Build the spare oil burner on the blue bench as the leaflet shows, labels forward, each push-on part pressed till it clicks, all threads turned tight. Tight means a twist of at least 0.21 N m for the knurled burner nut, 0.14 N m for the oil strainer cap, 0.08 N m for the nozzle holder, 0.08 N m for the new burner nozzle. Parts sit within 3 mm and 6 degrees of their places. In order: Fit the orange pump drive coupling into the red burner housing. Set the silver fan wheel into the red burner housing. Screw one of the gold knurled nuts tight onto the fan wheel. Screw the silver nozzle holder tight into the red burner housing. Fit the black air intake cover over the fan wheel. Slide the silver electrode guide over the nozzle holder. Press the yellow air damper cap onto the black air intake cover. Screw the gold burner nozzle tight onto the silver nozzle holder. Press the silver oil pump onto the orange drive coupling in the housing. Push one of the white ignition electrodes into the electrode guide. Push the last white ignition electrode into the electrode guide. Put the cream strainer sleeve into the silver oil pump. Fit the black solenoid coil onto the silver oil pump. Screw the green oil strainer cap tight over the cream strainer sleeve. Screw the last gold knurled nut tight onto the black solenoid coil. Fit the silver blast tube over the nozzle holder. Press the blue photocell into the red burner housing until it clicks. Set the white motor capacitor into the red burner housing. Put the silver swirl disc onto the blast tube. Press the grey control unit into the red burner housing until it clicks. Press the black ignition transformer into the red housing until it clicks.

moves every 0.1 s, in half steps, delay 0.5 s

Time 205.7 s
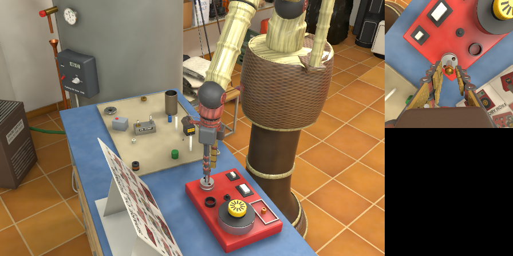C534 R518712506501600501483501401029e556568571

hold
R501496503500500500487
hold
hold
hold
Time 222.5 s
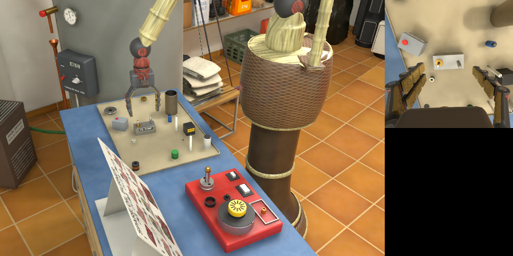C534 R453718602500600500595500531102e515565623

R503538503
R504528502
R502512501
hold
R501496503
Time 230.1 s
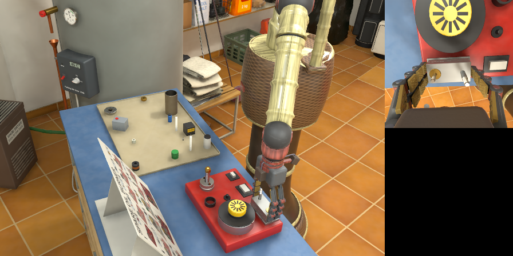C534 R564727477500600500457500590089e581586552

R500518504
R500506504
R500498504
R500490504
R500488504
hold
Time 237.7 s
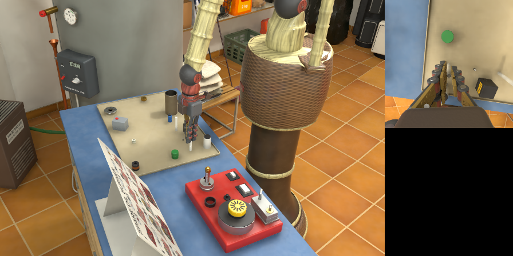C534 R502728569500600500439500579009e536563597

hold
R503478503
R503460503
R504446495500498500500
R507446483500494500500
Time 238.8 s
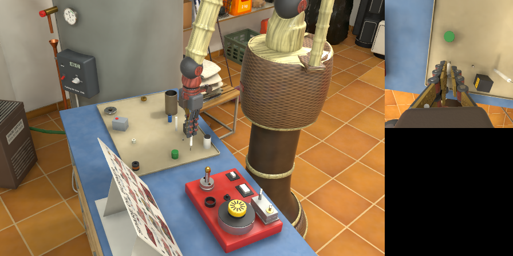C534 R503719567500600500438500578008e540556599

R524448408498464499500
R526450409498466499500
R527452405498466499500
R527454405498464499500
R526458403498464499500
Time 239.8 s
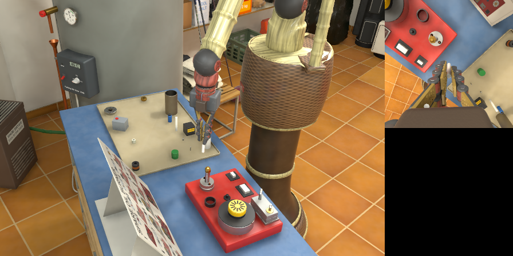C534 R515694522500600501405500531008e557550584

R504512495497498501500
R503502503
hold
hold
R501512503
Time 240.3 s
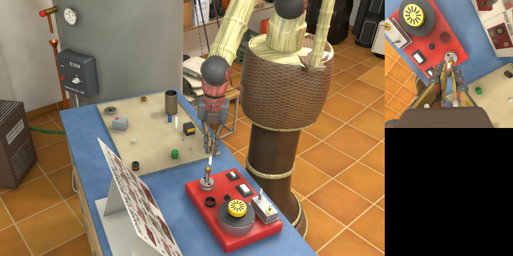C534 R520691501500600502400500509008e560557575

R501528503
R501542503
R501542503
R502544505
R503538503
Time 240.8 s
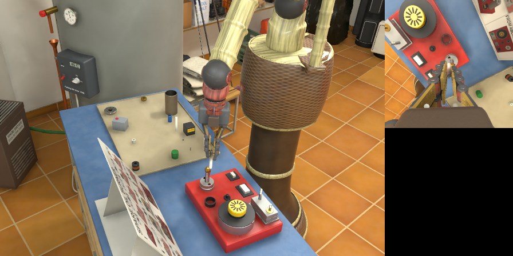C534 R520693500500600501400500508008e560558574

R503532503
R502522501
R501516503
R503512503
R503506503
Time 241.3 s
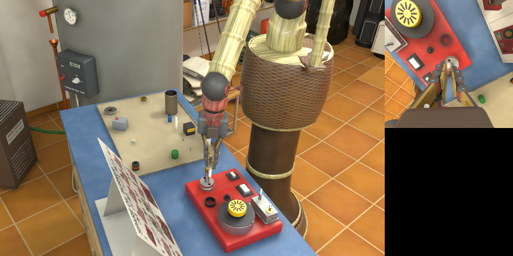C534 R520703500500600501400500508008e558564571

hold
hold
hold
R501500503
R501506503
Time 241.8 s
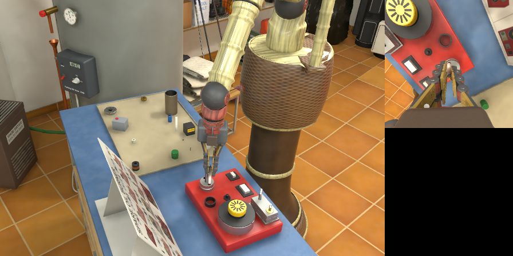C534 R520710500500600501400500508008e557568569

R501510503
R501510503
hold
hold
R503502503
R503496503
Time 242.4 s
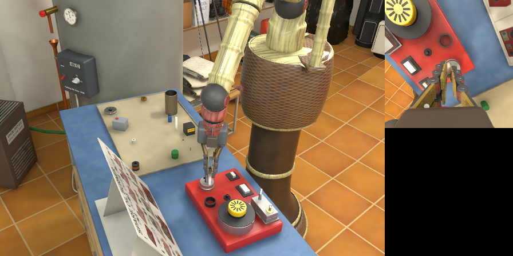C534 R520711500500600501400500508008e557569568

R502494505
R499494506
R499496506
R500498504
R500502504
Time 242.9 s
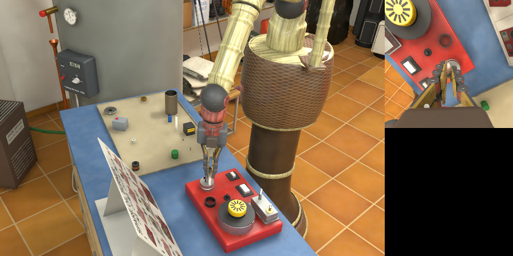C534 R520711500500600501400500508008e557570568

R500504504
hold
hold
R503502503
hold
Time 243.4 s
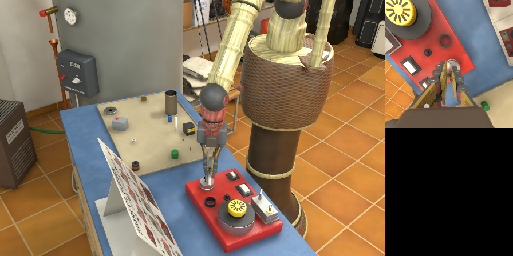C534 R520711500501600500400501508008e557569569

R504500502
R504500502
R504496502
R504492502
R500492504
R497492507
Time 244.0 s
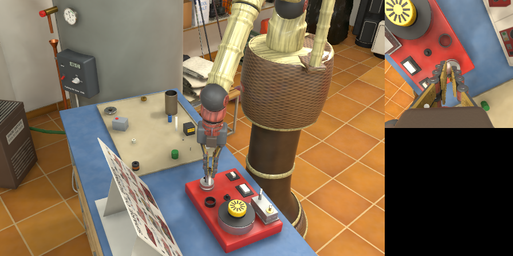C534 R520711500501600501400500508008e557570568

R497498507
R498500506
R500504504
R500506504
hold
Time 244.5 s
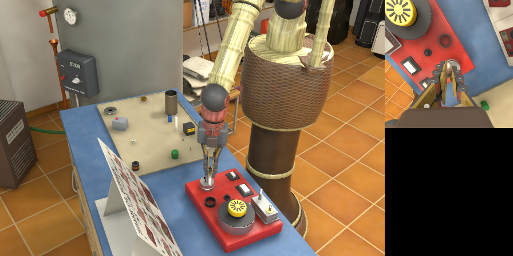C534 R520711500500600501400500508008e557569568

hold
R500502504
R503502503
hold
R504500506
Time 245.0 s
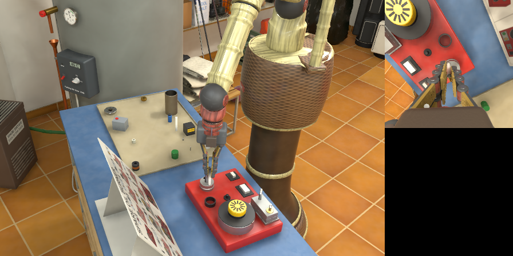C534 R520711500501600500400501508008e556570568

R504496506
R504492506
R501492503500500500500
R498492499
R498498499
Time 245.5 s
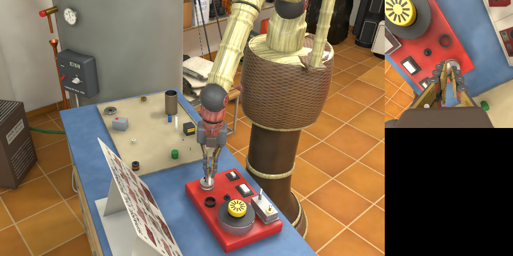C534 R520711500501600501400501508008e557570568

R500502500
R500504500
R500504500
hold
hold
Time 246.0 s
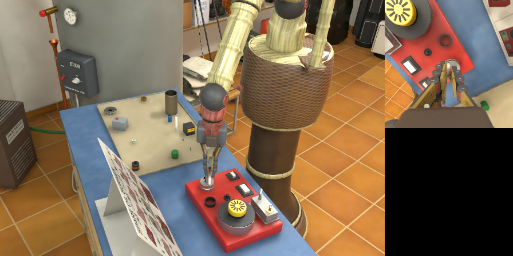C534 R520711500501600501400501508008e557569569

R501502503
hold
R501500503
R500500500
R500496500
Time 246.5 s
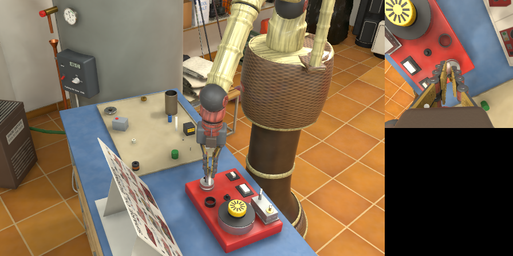C534 R520711500501600501400501508008e556570568

R500492500
R503492503
R504492506
R504496506
R504500506
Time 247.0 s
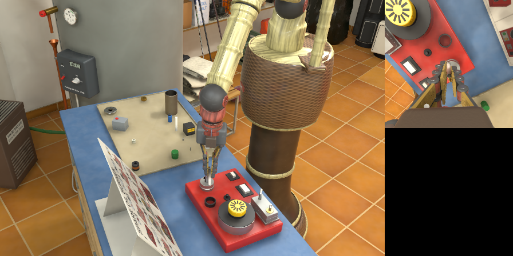C534 R520711500501600501400501508008e556570568

R504504506
R503504503
hold
hold
hold
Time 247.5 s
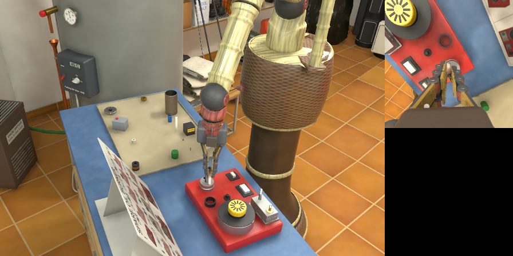C534 R520711500500600500400500508008e557569569

R503502503
R500500504
R499500506
R499496506
R500492504
R503492503
R506492501
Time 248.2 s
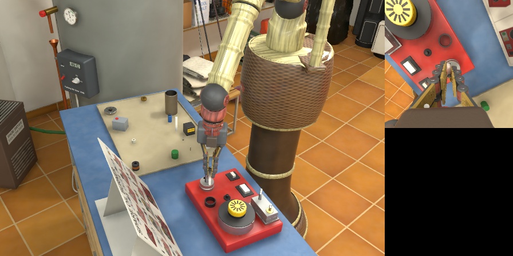C534 R520711500500600500400500508008e557570568

R506498501
R506502502
R504504502
R504504502
hold
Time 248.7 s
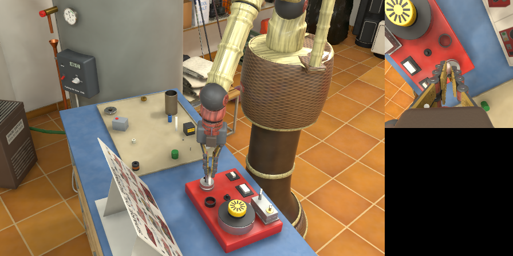C534 R520711500501600500400501508008e557569569

hold
R503502503
hold
R504500502
hold
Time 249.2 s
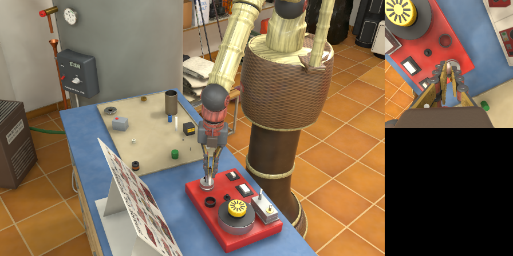C534 R520711500500600501400500508008e557570568

R506496501
R504492502
R500492504
R498492506
R498498506
R499502506
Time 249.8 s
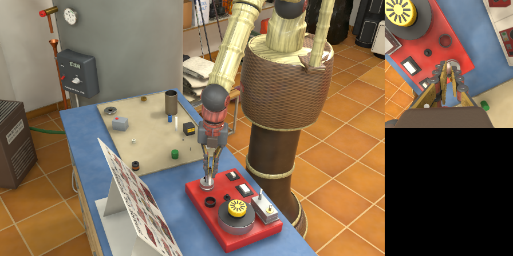C534 R520711500500600501400500508008e557570568

R500504504
R500504504
hold
hold
R503498503501500503500
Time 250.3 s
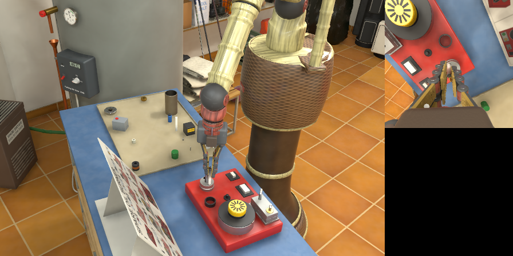C534 R520711500501600500400501508008e557569569

R506492502502500505500
hold
hold
R502496505
R500498504
R501502503
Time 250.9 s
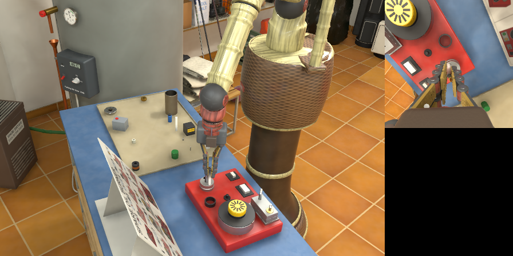C534 R520711500501600500400501508008e556570568

R501502503
R503502503
R503504503
hold
hold
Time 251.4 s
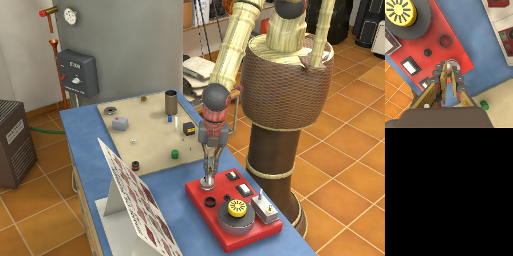C534 R520711500499600501400499508008e558569568

R501498503
R500492504499500502500
R500490504
hold
R501494503
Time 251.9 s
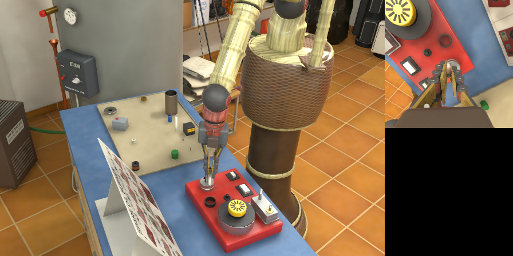C534 R520711500499600501400499508008e557570568

R501498503
R501500503
R501502503
R501502503
R501502503
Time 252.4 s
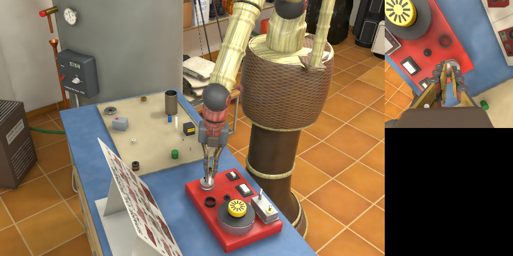C534 R520711500499600501400499508008e558569568

hold
hold
R503502503
R505502504
hold
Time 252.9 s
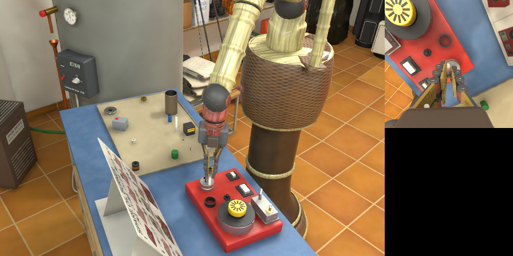C534 R520711500499600501400499508008e557569568

R507502505
R507502503
R509502504
hold
hold
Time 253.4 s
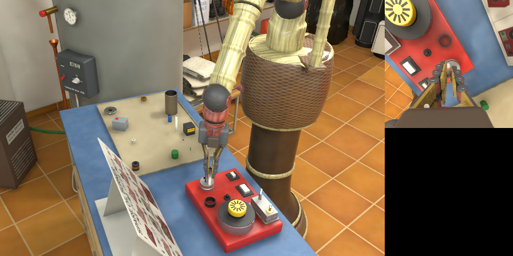C534 R520711500498600501400498508008e558569568

hold
R502496505
R498490506500500496500
hold
R498492504501500498500
hold
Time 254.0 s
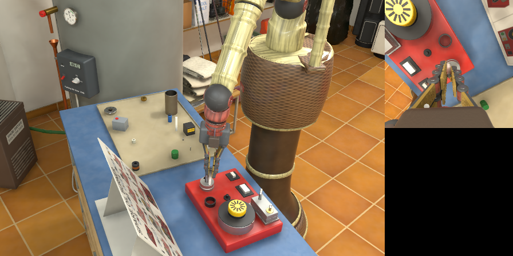C534 R521711500497600501400497508008e558569568

R503498503
R503502503
R501504503
R501502503
R501502503
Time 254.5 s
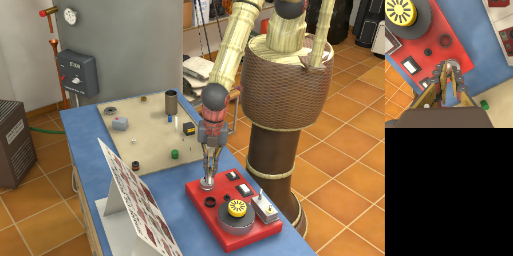C534 R520711500500600501400500508008e557569569

hold
hold
R499502502502500496500
R497502501501500492500
R498498499502500494500
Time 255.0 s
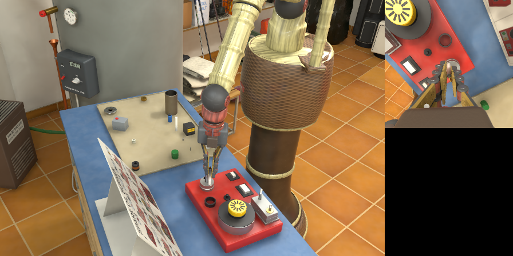C534 R520711500500600501400500508008e557570568

R503494499504500502500
R507494499503500508500
R509494499500500511500
R507494503496500509500
R507494505493500506500
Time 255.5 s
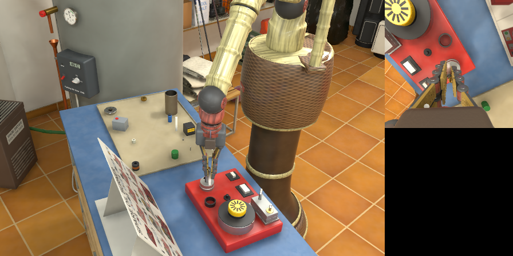C534 R520712500503600503400503508008e556571568

R503494508493500501500
R501496507494500499500
R499496506493500497500
R498496506493500495500
R498496506496500494500
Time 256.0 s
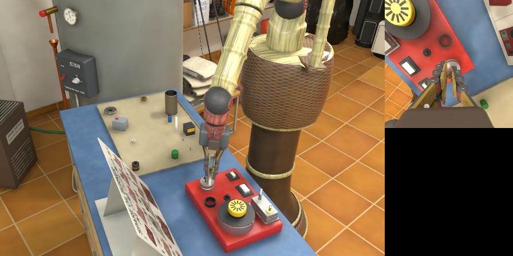C534 R521712500497600503400497508008e558571567

R497496503499500493500
R497496501503498493500
R498496499505500493500
R500496500506500496500
R503498499506500501500
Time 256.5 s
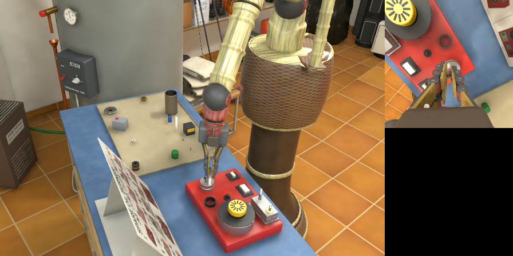C534 R520712501499600497400499508008e557568569

R506496502502500505500
R507494503499500508500
hold
hold
hold
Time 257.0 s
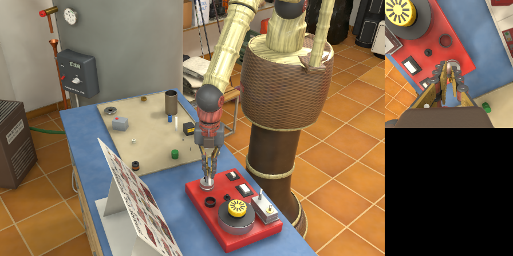C534 R519712500505600501400505508008e555571568

R501498503500500500500
hold
R503502503
R503512503
R503516503
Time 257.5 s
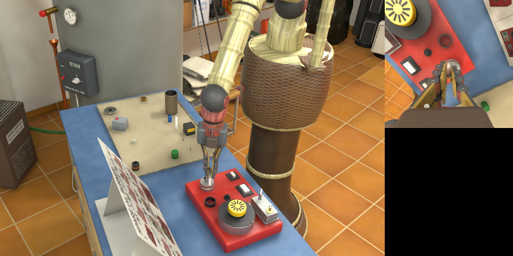C534 R520712500501600501400501508008e557570568

hold
R503500503
hold
hold
R503508503
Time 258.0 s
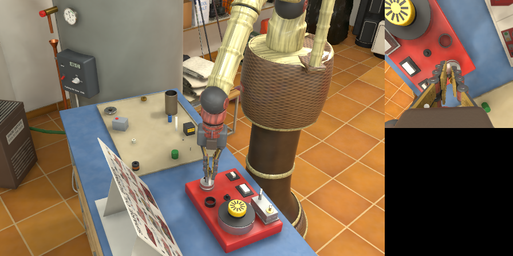C534 R520714500501600501400500508008e557571568

R503518503
R503520503
hold
hold
R503512503
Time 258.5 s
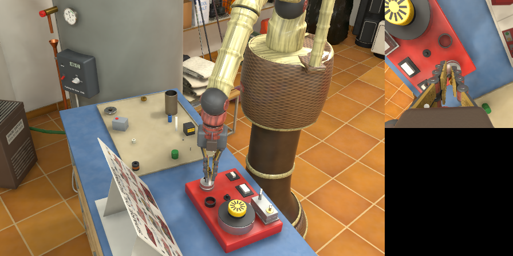C534 R520715500500600501400500508008e556572567

R503504503
R503498503
R503492503
hold
hold
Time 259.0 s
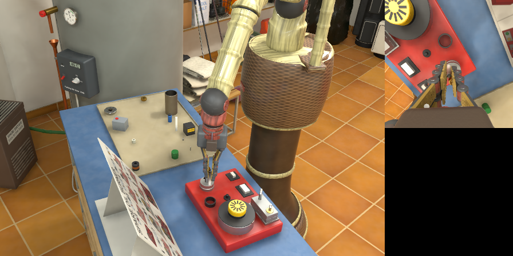C534 R520715500500600501400500508008e556573567

hold
R503492503500500500510
R503492503500500500509
hold
hold
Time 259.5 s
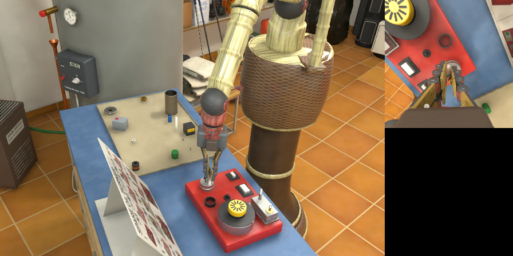C534 R520715500500600501400500508008e556572567

hold
hold
hold
hold
R501496503
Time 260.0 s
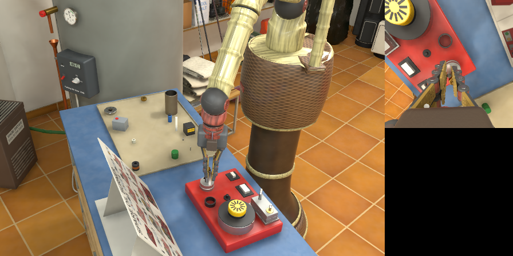C534 R520714500500600501400500508012e557571568

hold
hold
R503476503
R503458503
R499446506
R497450518500504500500
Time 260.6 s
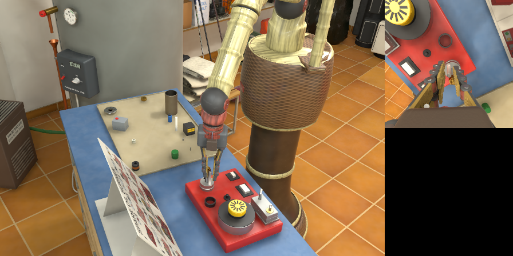C534 R520714500500600501400500508017e557571567

R487460545500514500500
R480472572500522500500
R474484591500530500500
R471488594500536500505
R472494597500540500500
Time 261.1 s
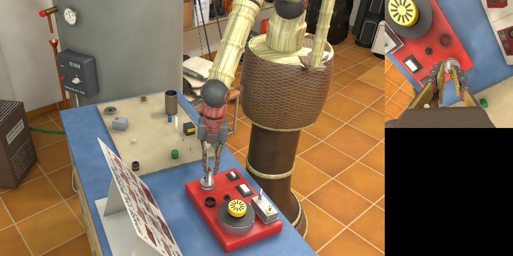C534 R520707501500600501400500508017e557567569

R473498595500540500500
R473500595500540500500
R473500593502538501500
R473502595502538501500
R473502595502540501500
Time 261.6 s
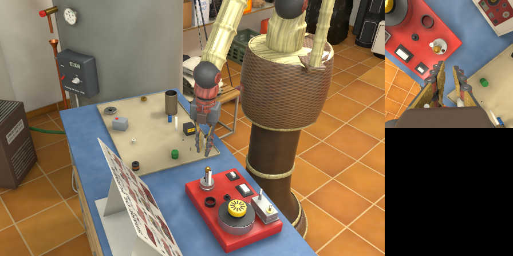C534 R514702520500600500405500532017e555557580

R472504597500540500500
R473504595500540500500
R473504595502538501500
R473506595502538501500
R473508595502538501500
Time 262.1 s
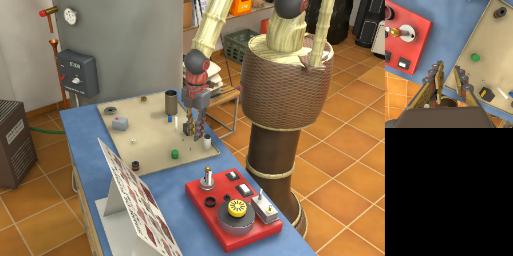C534 R506703543500600500422500562022e550551591

R473508593502540501500
R473510593502540501500
R473510595500540500500
R473512595500538500500
R473514593502538501500
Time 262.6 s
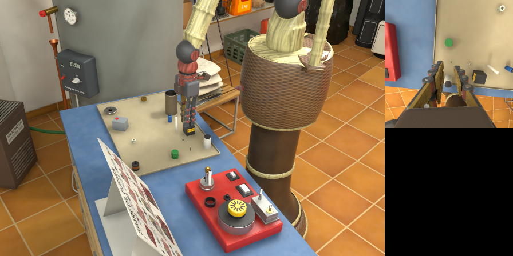C534 R498705567500600499448501585022e544548603

R476520587502534501500
R480524578502526501500
R485528555502516501500
R493526527502508501500
R499518508
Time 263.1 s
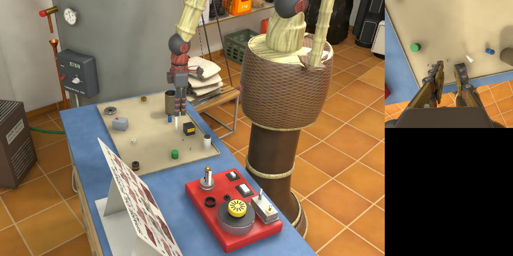C534 R490709591500600499480501598022e537548615

R501504503
hold
hold
R501514503
R501532503
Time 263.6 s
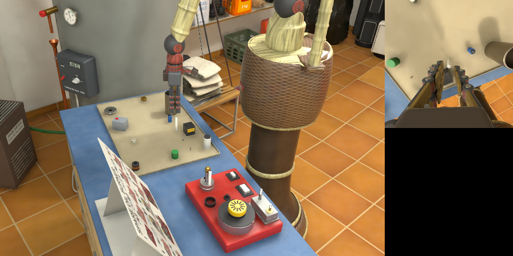C534 R486716604501600500497500600022e530552623

R501544503
R501542503
R501534503
R504524502
R504510502
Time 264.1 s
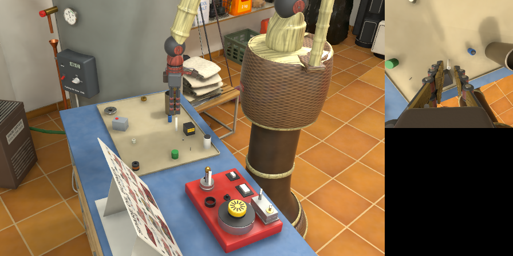C534 R486718604500600500497500600022e529553622

hold
R501496503
R501496503500500500478
hold
hold
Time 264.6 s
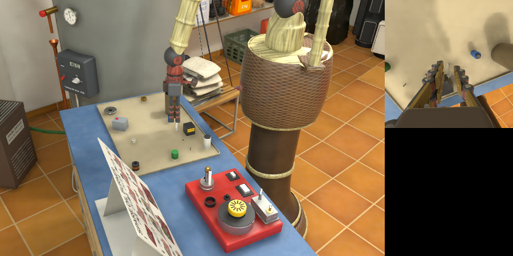C534 R486728604500600500497500600022e524561620

hold
hold
hold
hold
hold
hold
